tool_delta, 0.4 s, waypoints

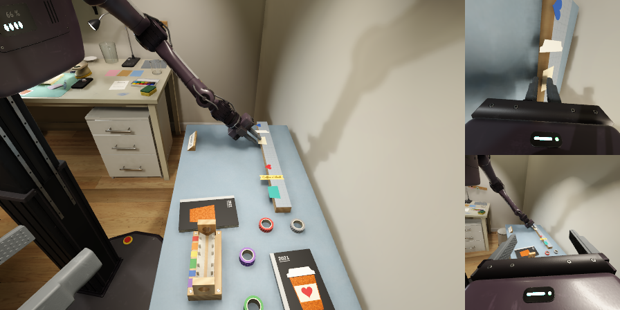R -168 214 111, 42 7 91, 87 -31 -38, 110. L 122 591 831, 75 66 3, 66 -75 3, 16. Base. Camera 628, 2 63 77, 100 -3 0

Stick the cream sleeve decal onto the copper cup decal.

R500500500 L500509503 B500500500
